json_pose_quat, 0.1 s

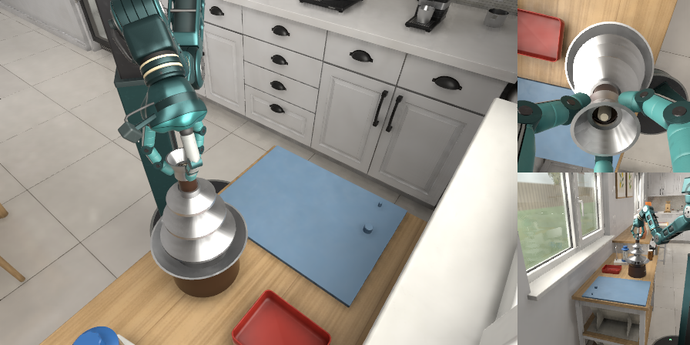R -6 -548 351, -1 -10 -99, -36 93 -9, 33, tips 0 -23 152, 22 12 152, -23 13 152. Base. Camera 29 -981 750, 16 69 -71, 98 -22 0
{"arm": {"position": [-0.006, -0.548, 0.351], "rotation": [0.016, 0.183, -0.982, 0.050], "gripper": 0.033, "thumb": [0.000, -0.023, 0.152], "index": [0.022, 0.012, 0.152], "middle": [-0.023, 0.013, 0.152]}, "base": [0.000, 0.000, 0.000]}

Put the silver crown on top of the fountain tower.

{"arm": {"position": [-0.005, -0.548, 0.349], "rotation": [0.012, 0.183, -0.983, 0.027], "gripper": 0.018, "thumb": [0.000, -0.003, 0.141], "index": [-0.007, -0.003, 0.135], "middle": [0.006, -0.001, 0.135]}}
